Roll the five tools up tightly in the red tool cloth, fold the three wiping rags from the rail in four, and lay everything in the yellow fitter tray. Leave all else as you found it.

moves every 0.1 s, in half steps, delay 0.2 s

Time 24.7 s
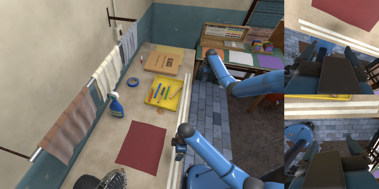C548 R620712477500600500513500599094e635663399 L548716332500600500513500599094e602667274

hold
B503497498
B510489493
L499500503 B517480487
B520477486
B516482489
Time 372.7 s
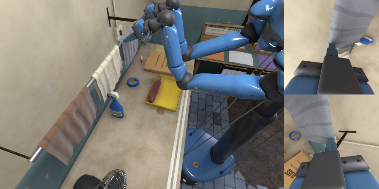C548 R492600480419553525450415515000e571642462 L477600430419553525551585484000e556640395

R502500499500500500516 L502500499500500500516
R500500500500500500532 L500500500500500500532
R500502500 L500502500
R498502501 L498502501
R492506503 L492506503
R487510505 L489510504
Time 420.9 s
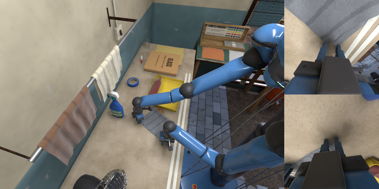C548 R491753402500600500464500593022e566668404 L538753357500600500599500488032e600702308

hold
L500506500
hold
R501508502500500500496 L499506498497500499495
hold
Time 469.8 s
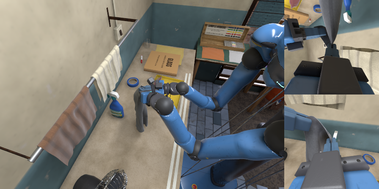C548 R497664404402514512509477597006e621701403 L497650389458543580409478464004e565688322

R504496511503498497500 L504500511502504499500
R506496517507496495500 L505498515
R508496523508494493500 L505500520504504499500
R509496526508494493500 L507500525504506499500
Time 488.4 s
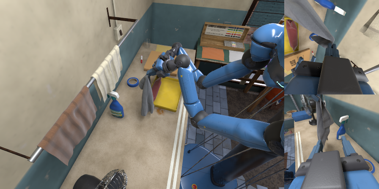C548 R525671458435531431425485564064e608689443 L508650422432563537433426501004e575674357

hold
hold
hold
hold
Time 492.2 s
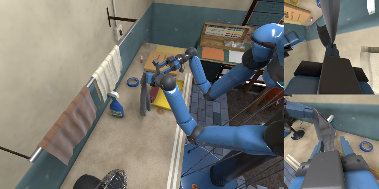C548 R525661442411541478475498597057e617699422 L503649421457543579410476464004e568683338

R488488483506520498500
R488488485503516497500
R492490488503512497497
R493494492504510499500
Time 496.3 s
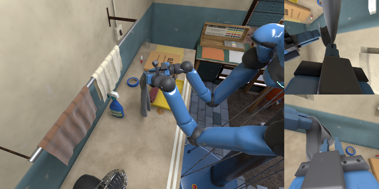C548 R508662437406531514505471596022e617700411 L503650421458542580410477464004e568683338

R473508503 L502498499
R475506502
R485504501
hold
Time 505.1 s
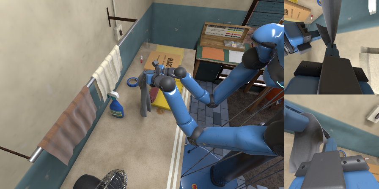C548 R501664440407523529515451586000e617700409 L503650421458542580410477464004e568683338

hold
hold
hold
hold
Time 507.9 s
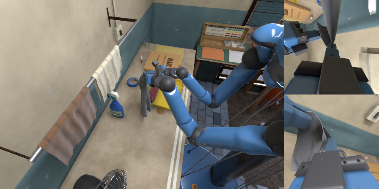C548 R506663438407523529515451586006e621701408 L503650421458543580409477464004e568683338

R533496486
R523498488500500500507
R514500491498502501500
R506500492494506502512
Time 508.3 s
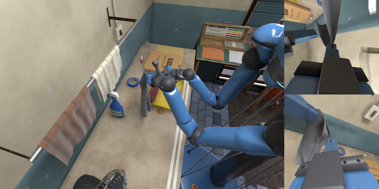C548 R515662435407523530515451586002e628702406 L503650421458542580410477464004e568683338

R503502490489510504500
R502504489483514506505
R500506487479518507500
R500506489477522508505
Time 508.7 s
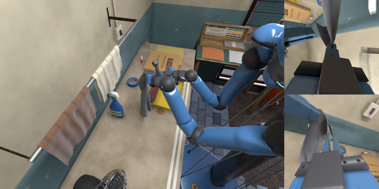C548 R516663433409523534521457588019e629702406 L503650421458543580410477464004e568683338

R500506489475522509500
R500506489477520508505
R499506492479518507500
R499508492480516505505
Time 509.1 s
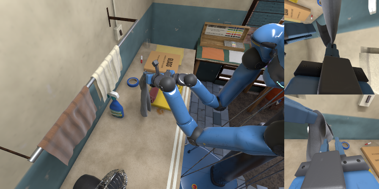C548 R516664431414525544538474589029e627702404 L503650421458542580410477464004e568683338

R500508494486512503500
R499506496492508503500
R494506502496504501500
R489506506
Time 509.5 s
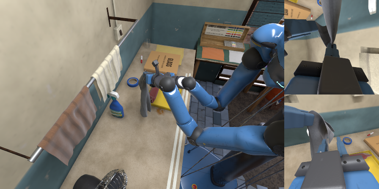C548 R516666429418527550548487587034e625702404 L503650421458542580410477464004e568683338

R483506512
R477508514
R476508515
R477506514
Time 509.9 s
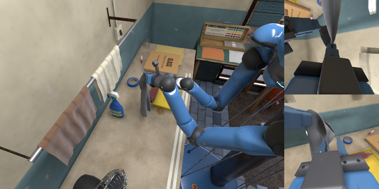C548 R513668431418528550549488586034e623701404 L503650421458542580410477464004e568683338

R482504510
R487502506
R495500504
hold
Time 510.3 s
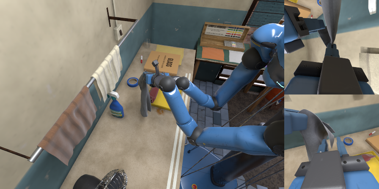C548 R508669434418528550549488586034e620701404 L503650421458542580410477464004e568683338

hold
R500498500500500500482
hold
R500500500
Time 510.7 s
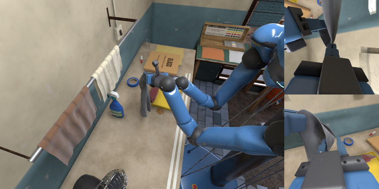C548 R508669434418528550549488586034e619701404 L503650421458542580410477464004e568683338

hold
hold
hold
hold
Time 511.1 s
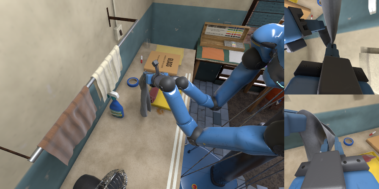C548 R508669434418528550549488586016e620701405 L503650421458542580410477464004e568683338

hold
R500500500500500500484
hold
hold
R502498499
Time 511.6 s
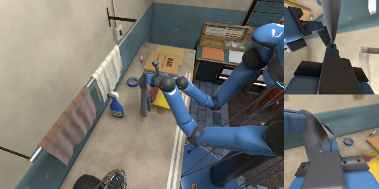C548 R507669434418528550549488586006e620701405 L503650421458542580410477464004e568683338

hold
hold
hold
hold
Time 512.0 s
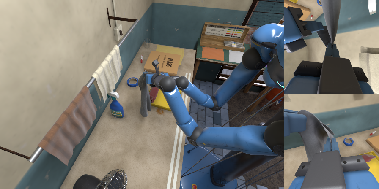C548 R508669434418528550549488586006e620701404 L503650421458542580410477464004e568683338

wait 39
R498494494 L499494496
R499488490 L499488492
R498480482 L497478484
R495472474 L495472479
R494466470 L493466473
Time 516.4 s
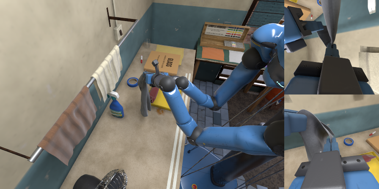C548 R507667433418528550549488586006e618700404 L503648420458542580409477464004e567683338

R495462468 L494462470
R495462466 L496462470
R493462468 L493462468
R493466475 L494466470
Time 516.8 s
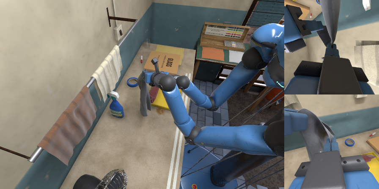C548 R506660426418528550549488586006e611698401 L501640414458542580410477464004e563680338

R495472480 L495472472499500498506
R497476486 L500476475
R499478490 L502478476500500500516
R499482492 L505480477
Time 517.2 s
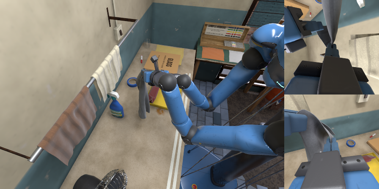C548 R505653420418528550549488586006e605696399 L500633407458543580409478464004e558677337

R498484494 L509482476500500500526
R498482494 L510486473
R499484492 L507492472500500500503
R499484492503498497500 L508500468500502500500
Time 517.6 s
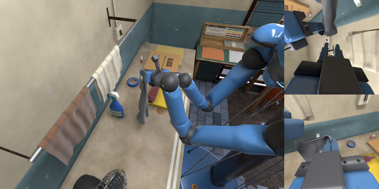C548 R504649419418528550549488586006e601695398 L502629402458543580409477464030e556676335

R497484492506496494500 L506508464501506502503
R497484491511492490500 L505516460499510503500
R496484489516486484500 L504524456499514504503
R496484489519484481500 L503530454499518504500
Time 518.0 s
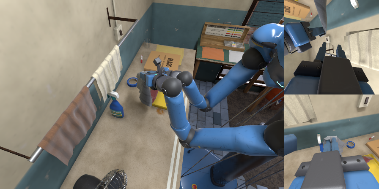C548 R504646417418529549546483587006e598693397 L503630394460542581409477467036e556678330

R497486491520482478500 L503536454499520504503
R499486490522482478500 L503538454499518504500
R499488490522482478500 L505540458499518504503
R497490491521482480500 L506540462499516503500
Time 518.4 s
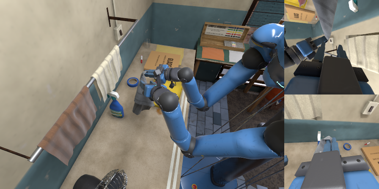C548 R503642415417535543531464588006e592690396 L504637384469541586406473479042e558684319

R497490492519482483500 L505540466498512501500
R500492494516484484500 L505542471500508500500
R500492494514484487500 L506546475499506498500
R497492492514484487500 L507550477501506496500
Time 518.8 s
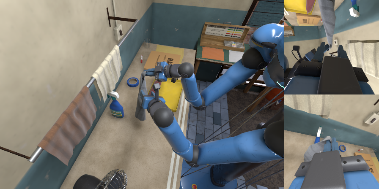C548 R502640413417541538513447584006e587687396 L505646376478541588405471490045e563688312

R497492492516484486500 L506556475502504495503
R497494492517484488500 L506560475502504493500
R499494492515484488500 L507562477502504493500
R499494492513484489500 L507562478502504493500
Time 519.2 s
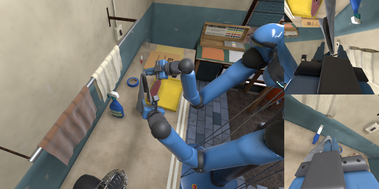C548 R502639411417545533496437578006e584684397 L506658370483541590404474493047e571693307

R498494494512484487500 L508562480501504491500
R499496496513486489500 L506558481501504491500
R499496496511486490500 L505554483502502493500
R501496496510488492500 L504546486502502493500
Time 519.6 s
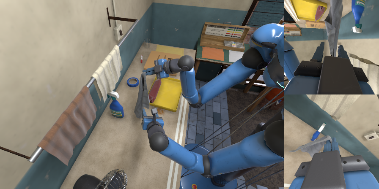C548 R501637410418550528481430569006e580682397 L507672366488540591402480496048e578697304

R501496496508492493500 L504538488502502493503
R499496496505494496500 L504526492
R499498498503496497500 L502516495499500498500
L501508497499500498500
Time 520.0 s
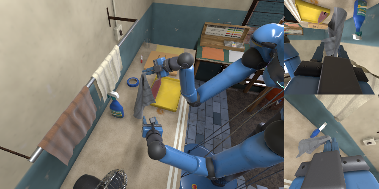C548 R501637409419553525472427562006e578680398 L508682363491539592401485497048e583698303

hold
hold
hold
hold
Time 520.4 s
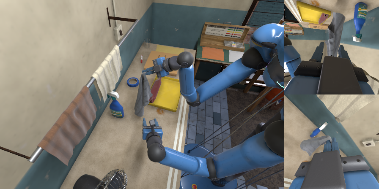C548 R501637409419553525471427561006e578680398 L508683362492540591401486497051e583699303

hold
hold
hold
hold
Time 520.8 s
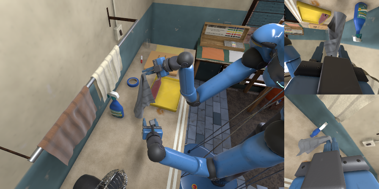C548 R501637409419553525471427561006e578680398 L508683362492540591401486497051e583699303

hold
hold
hold
hold
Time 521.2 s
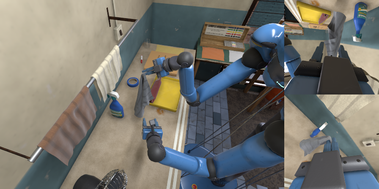C548 R501637409419553525471427561006e578680398 L508683362492540591401486497051e583699303

hold
hold
hold
hold
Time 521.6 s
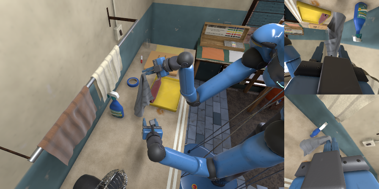C548 R501637409419553525471427561006e578680398 L508683362492540591401486497051e583699303

hold
hold
hold
hold
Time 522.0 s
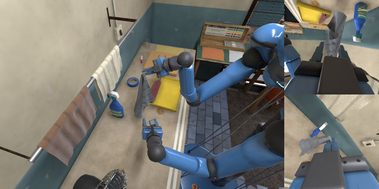C548 R501637409419553525471427561006e578680398 L508683362492540591401486497051e583699303

hold
hold
hold
hold
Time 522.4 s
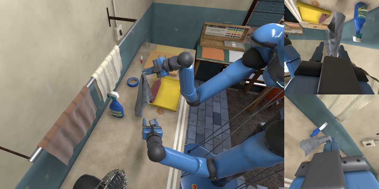C548 R501637409419553525471427561006e578680398 L508683362492540591401486497051e583699303

hold
hold
hold
hold
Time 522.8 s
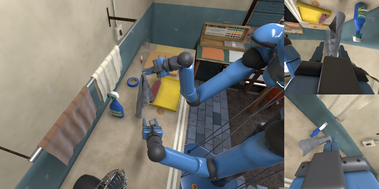C548 R501637409419553525471427561006e578680398 L508683362492540591401486497051e583699303

hold
hold
hold
hold
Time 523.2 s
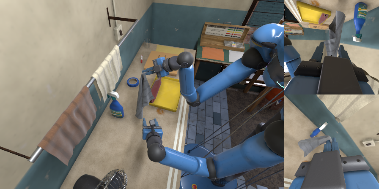C548 R501637409419553525471427561006e578680398 L508683362492540591401486497051e583699303

hold
hold
hold
hold
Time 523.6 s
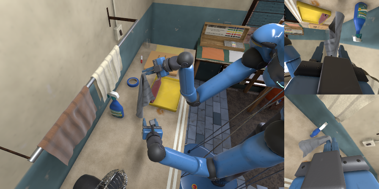C548 R501637409419553525471427561006e578680398 L508683362492540591401486497051e583699303

hold
hold
hold
hold
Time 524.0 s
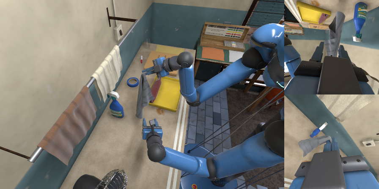C548 R501637409419553525471427561006e578680398 L508683362492540591401486497051e583699303

hold
hold
hold
hold
hold
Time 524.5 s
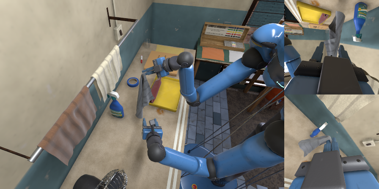C548 R501637409419553525471427561006e578680398 L508683362492540591401486497051e583699303

hold
hold
hold
hold
hold
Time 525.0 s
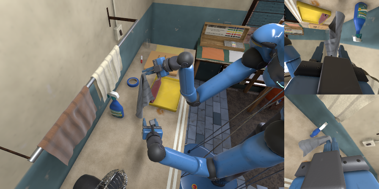C548 R501637409419553525471427561006e578680398 L508683362492540591401486497051e583699303

hold
hold
hold
hold
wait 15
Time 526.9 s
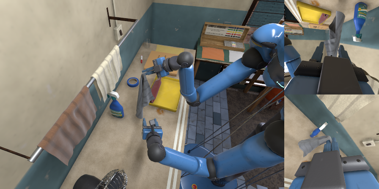C548 R501637409419553525471427561006e578680398 L508683362492540591401486497051e583699303

hold
hold
hold
hold
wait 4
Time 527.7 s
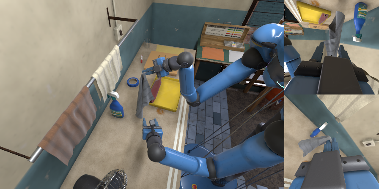C548 R501637409419553525471427561006e578680398 L508683362492540591401486497051e583699303

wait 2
R497500497500506500500 L501498502493504511500
R494500494500510500500 L501496504486508520500
R494498494501512502500 L501496504484510522500
R492498494500512500500 L499496504484508522497
R492498494500512500500 L501496504484508522500
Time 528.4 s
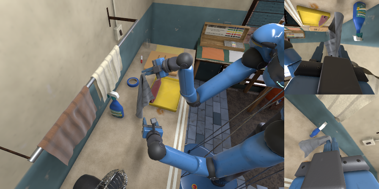C548 R500637408420553529474427563006e578679395 L508683363491545589403477502051e581698304

R492498494500512500500 L501496504484508522500
R491500493500512500500 L500496506484508522500
R492500494500514500500 L500496506484510520500
R494498494500512500500 L501498504484510520500
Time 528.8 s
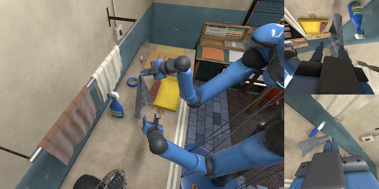C548 R498637407423553536480427565006e577677392 L508682364488553584409461512048e579697305

R492498494501512502500 L501498504483508523500
R492498494501512502500 L501496504483508523500
R494500494500512500500 L501496504484508522500
R494500494500512500500 L501496504484508522500
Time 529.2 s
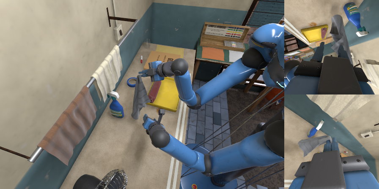C548 R496637406427553544487426566006e576676389 L508682365484562577418448524048e578697307

R492500494500512500500 L501496504484510522500
R492498494500512500500 L499496504484510522500
R492498494500514500500 L500498506484508522497
R492500494500514500500 L501496504484508522497
